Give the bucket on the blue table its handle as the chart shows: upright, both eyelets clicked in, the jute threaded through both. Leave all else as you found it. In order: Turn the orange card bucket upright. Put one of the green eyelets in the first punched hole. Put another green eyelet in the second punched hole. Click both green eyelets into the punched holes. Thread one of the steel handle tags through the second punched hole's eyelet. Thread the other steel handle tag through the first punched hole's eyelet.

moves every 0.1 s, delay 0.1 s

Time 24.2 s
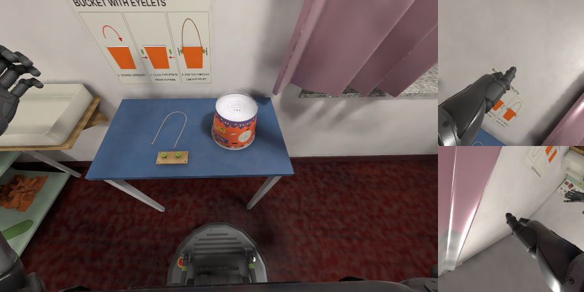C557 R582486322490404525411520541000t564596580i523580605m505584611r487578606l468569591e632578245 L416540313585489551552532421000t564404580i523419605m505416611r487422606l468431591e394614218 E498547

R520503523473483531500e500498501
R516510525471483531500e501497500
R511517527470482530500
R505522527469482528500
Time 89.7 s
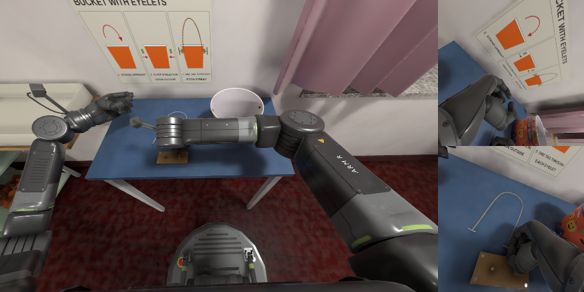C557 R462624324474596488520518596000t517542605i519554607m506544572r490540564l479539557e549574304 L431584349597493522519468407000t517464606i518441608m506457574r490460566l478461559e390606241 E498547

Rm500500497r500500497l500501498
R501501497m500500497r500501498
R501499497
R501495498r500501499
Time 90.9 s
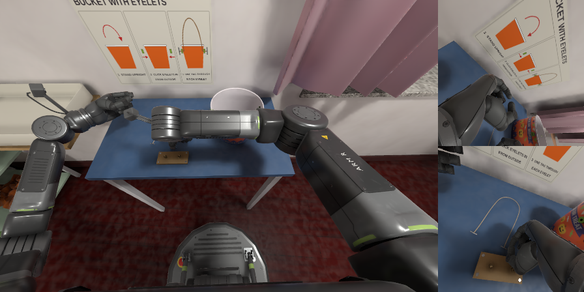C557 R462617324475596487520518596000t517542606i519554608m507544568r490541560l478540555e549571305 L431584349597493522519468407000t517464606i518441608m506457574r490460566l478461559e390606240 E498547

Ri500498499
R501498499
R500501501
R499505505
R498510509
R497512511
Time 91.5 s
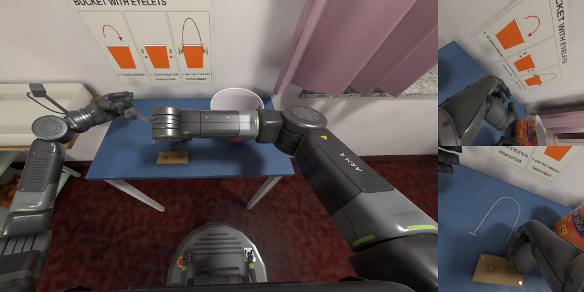C557 R462618325475596487520519596000t517542606i519554608m507544568r490541560l478540555e549571305 L431584349597493522519468407000t517464606i518441608m506457574r490460566l478461559e390606241 E498547

R498512509
R499510504500500501500e498502499
R501507503
R502503505
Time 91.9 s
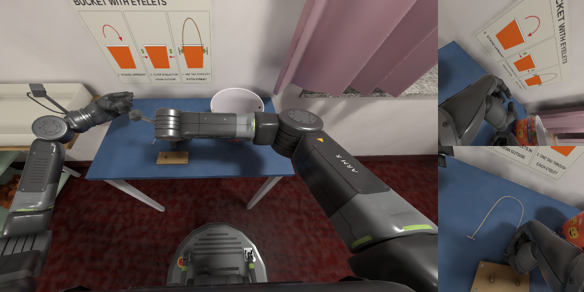C557 R461623328474596486520519596000t517542606i519554608m507544568r490541560l478540555e548573304 L431584349597493522519468407000t517464606i518441608m506457574r490460566l478461559e390606240 E498547

R503502508
R503500510t501503498i501496498l500500499
R504499511m500501498r500501498l500501498
R504499511
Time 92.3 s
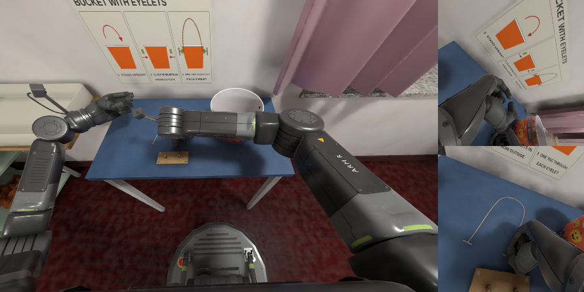C557 R461624332474596487520519596000t518542606i519553607m506544568r490541560l478540554e548573304 L431584349597493522519468407000t517464606i518441608m506457574r490460566l478461559e390606241 E498547

R504497510m500501498r500501498
R503493506
R504490500502500499500t500502499i500499499
R506488492505500499500t500498500i499502500m500499503r500500502l501499502
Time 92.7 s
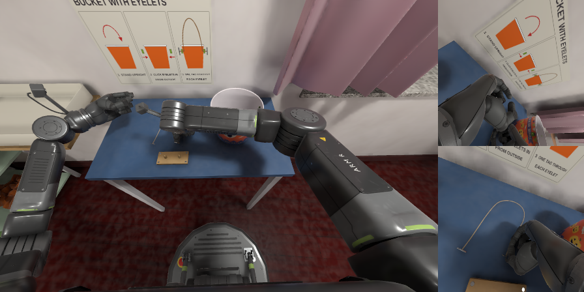C557 R462623335474596487520519596000t518541606i519552607m507545565r490542558l478541553e549572304 L431585349597493522519468407000t517464606i518441608m506457574r490460566l478461559e390606240 E498547

R509489487508500498500t500494501i499506501m500500506r500497504l500499503
R509490485509500499500t500493501i499507501m500499507r500498507l500498505
R507493489507500499500l500499504
R504496494m500499503l501499503
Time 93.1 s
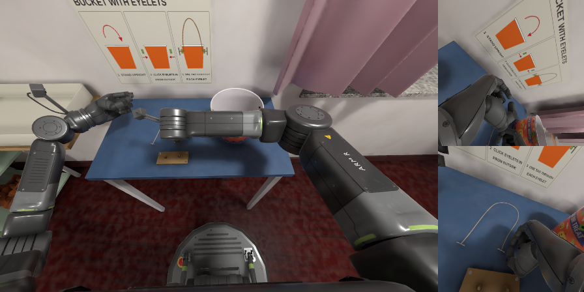C557 R465619331476597497520508598001t518536607i518559608m507544572r490540564l478539557e551571305 L431584349597493522519469407000t517464606i518441608m506457574r490460566l478461559e390606241 E498547

Rt500499500r500500502
Rm500500501r500500501
hold
R501499499
R499502499
R496506498
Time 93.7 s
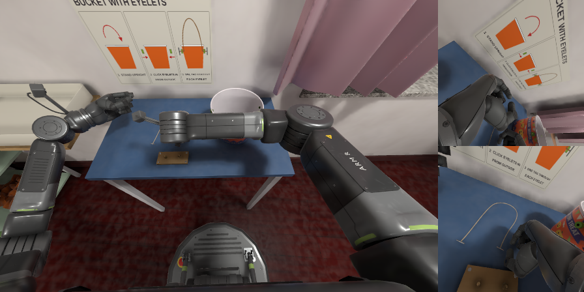C557 R466618331476597498520507598003t517534607i518560608m507543574r490540566l479539559e552570305 L431584349597493522519468407000t517464606i518441608m506457574r490460566l478461559e390606241 E498547

R494509498e491502499
R494510497
R496509498500500500500
R499508498
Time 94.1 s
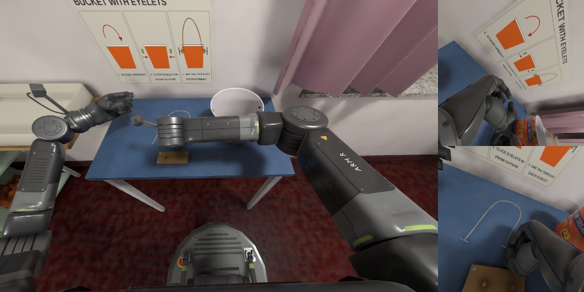C557 R463622330476597498520507598003t517534607i518560608m507543574r490540566l479539559e550571304 L431584349597493522519468407000t517464606i518441608m506457574r490460566l478461559e390606240 E498547

R501506499
R501504499
hold
hold
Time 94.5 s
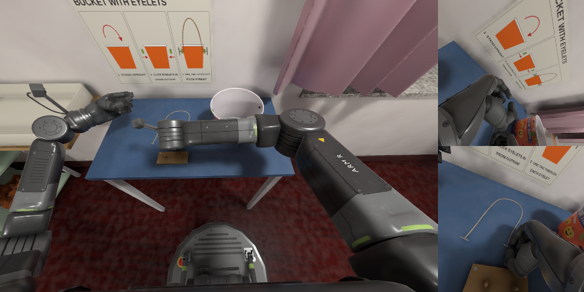C557 R463624330476597498520507598002t517534607i518560607m507543574r490540566l479539559e549573304 L431584349597493522519469407000t517464606i518441608m506457574r490460566l478461559e390606241 E498547

hold
Rt500505500i500496501
hold
Ri500496501
Ri500496501
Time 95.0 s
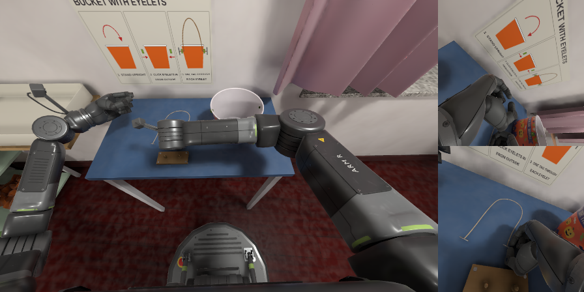C557 R463624330476597498520507598000t518538607i519556607m507543574r490540566l479539559e549573304 L431584349597493522519468407000t517464606i518441608m506457574r490460566l478461559e390606241 E498547

Ri500496501
Rt500503500i501496500
Rt500504500
Rt500500499i500499500
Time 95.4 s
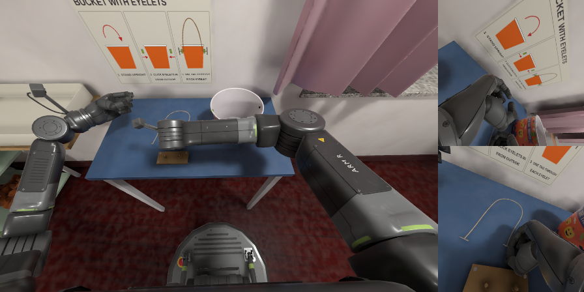C557 R463624330476597498520507598000t518540607i519553608m507543574r490540566l479539559e549573304 L431584349597493522519468407000t517464606i518441608m506457574r490460566l478461559e390606241 E498547

Rt500502498i500497498m500500499r500501498l500501499
Rt500503498i500496498m500500497r500500497l500500497
Rr500500497
Rm500500497r500500497l501500497
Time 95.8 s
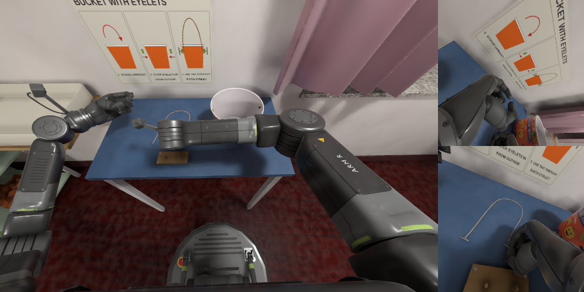C557 R463624330476597498520507598000t517539606i519552607m507543572r490540564l479539557e549573304 L431584349597493522519468407000t517464606i518441608m506457574r490460566l478461559e390606241 E498547

Rm500500497r500500497
Rm500500497r500500497l501501498
hold
Rm500500497r500501498l500501498
R501499499
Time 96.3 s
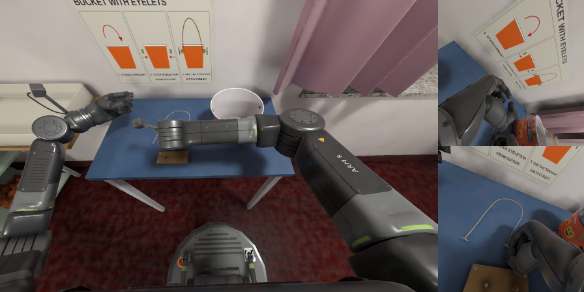C557 R463624330476597498520507598000t517539606i519552607m507544568r490540560l479540554e549573304 L431584349597493522519468407000t517464606i518441608m506457574r490460566l478461559e390606241 E498547

R501497499
R501494499m500501498r499501498l500501499
R501490499t500503499i500498499m500501499r499501499
R501486499t500502499m500500501r500501500l500500501
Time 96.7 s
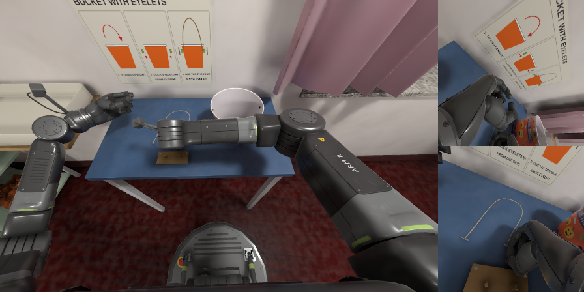C557 R463624330476597498520507598000t517539607i519552608m507544566r490541559l479541553e549572304 L431584349597493522519468407000t517464606i518441608m506457574r490460566l478461559e390606240 E498547

R501484499r500500502
R501485499m500500502l500499502
R501487499
R501491500
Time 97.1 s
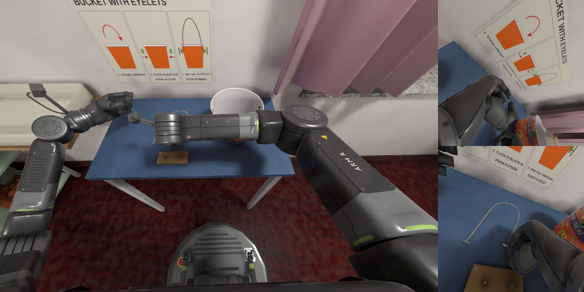C557 R463619330476597498520507598000t517539607i519552608m507544566r490541560l479540554e549570305 L431584349597493522519469407000t517464606i518441608m506457574r490460566l478461559e390606240 E498547

hold
hold
hold
R501491500e498492501
R501481502
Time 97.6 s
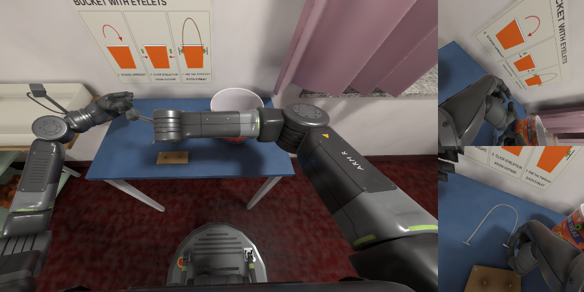C557 R463617330476597498520507598000t517539607i519552608m507544567r490541560l478540554e549569305 L431584349597493522519468407000t517464606i518441608m506457574r490460566l478461559e390606240 E498547

R500465506
R501454508
R501444511e497469505
R504443512500499500500e499467504
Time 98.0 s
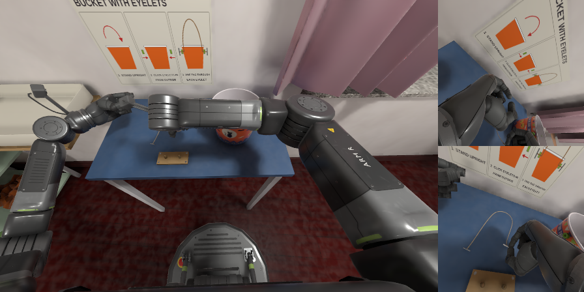C557 R463606332476597498520507598000t517539607i519552608m507544567r490541560l478540554e549563306 L431585349597493522519468407000t517464606i518441608m506457574r490460566l478461559e390606241 E498547

R511448514502495499500
R521455516504491499500
R533467519505487499500 L503499499
R540476520506485499500 L507500499
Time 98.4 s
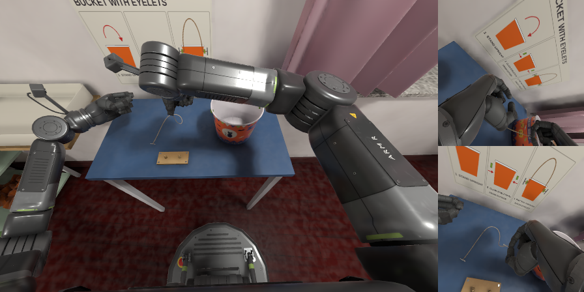C557 R467585338478597499514504599000t517539607i519552608m507544567r490541560l478540554e553552308 L431585349597493522519469407000t517464606i518441608m506457574r490460566l478461559e390606241 E498547

R545485517506487499500e550496497 L517501498
R546490512504490500500e550499494 L529503497500501500500
R546496505502494500500e546503492 L544504497
R545501500e543506490 L554506497500502500500
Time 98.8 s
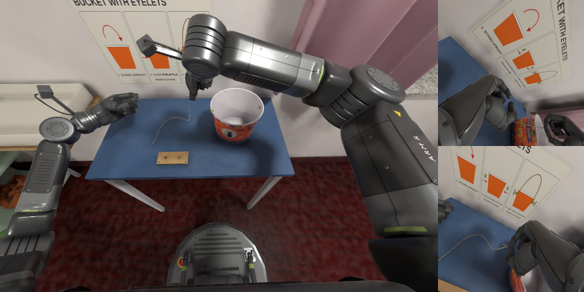C557 R483578345479598502497497600000t517539607i519552608m507544567r490541560l478540554e571550307 L436585349597493522519468407000t517464606i518441608m506457574r490460566l478461559e391607240 E498547

R544504498e540507488 L560507496
R541505498e537506487 L561508495
R533507498 L561509493500501499500
R523510497 L560511492
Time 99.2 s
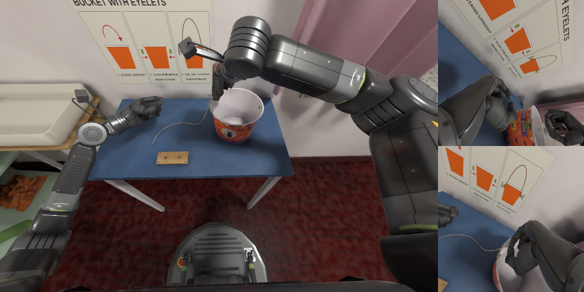C557 R500579345478598502495496600000t517539607i519552608m507544567r490541560l478540554e587552302 L458588348598492520517468407000t517464606i518441608m506456574r490460566l478461559e396611243 E498547

R510512498 L556511490
R502512499 L551511490
R498511499 L540509491
R498507499 L528507493
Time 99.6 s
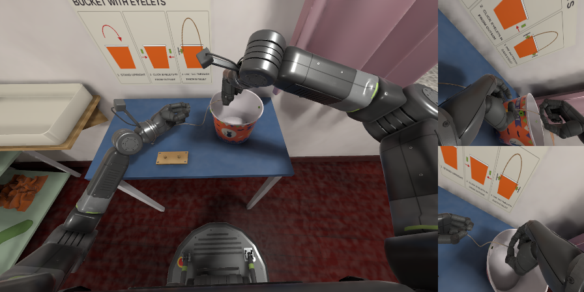C557 R505584345478598502495497600000t517539607i519552608m507544567r490541560l478540554e592555300 L480593344598491519516468406000t517464606i518441608m506457574r490460566l478461559e407618245 E498547

R499503499 L514503496
L505500498
hold
R500499499
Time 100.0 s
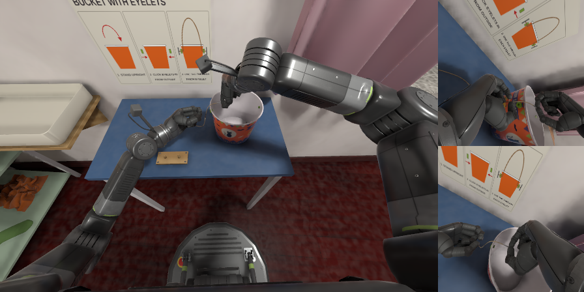C557 R505586345478598502495497600000t517539607i519552608m507544567r490541560l478540554e592556300 L488595343598491519516468407000t517464606i518441608m506457574r490460566l478461559e413622245 E498547

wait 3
L499499499
R499499499
hold
R500499499
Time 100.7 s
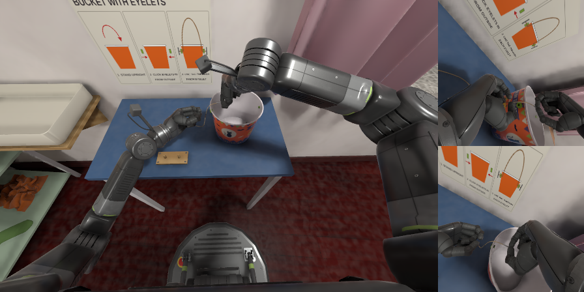C557 R504586345478598502495497600000t517539607i519552608m507544567r490541560l478540554e592556300 L487595343598492519516468407000t517464606i518441608m506457574r490460566l478461559e413622245 E498547

hold
hold
R500504499
R499509499
R499515498
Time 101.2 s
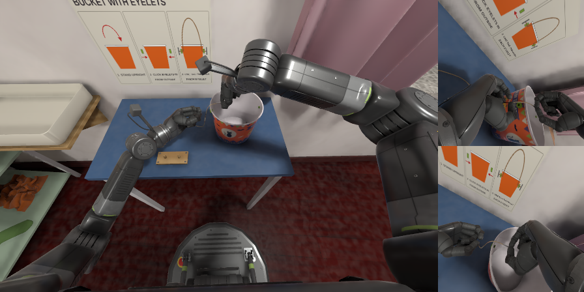C557 R504587345479598502495497600000t517539607i519552608m507544567r490541560l478540554e592556300 L487595343598492519516468407000t517464606i518441608m506457574r490460566l478461559e413622245 E498547

R498517498
R497514498
R497508499
hold
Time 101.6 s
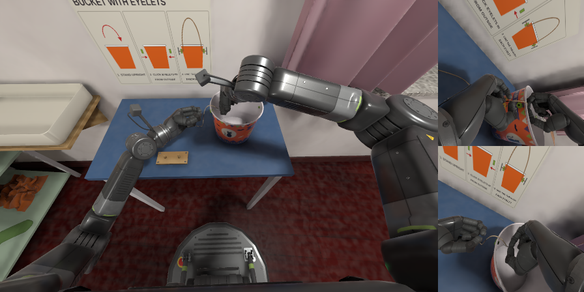C557 R503593344478598502495497600000t517539607i519552608m507544567r490541560l478540554e592560300 L487595343598492519516468407000t517464606i518441608m506457574r490460566l478461559e413622245 E498547

R500500499
R500499499
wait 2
R499499499 L501499495
R498499499 L502499491
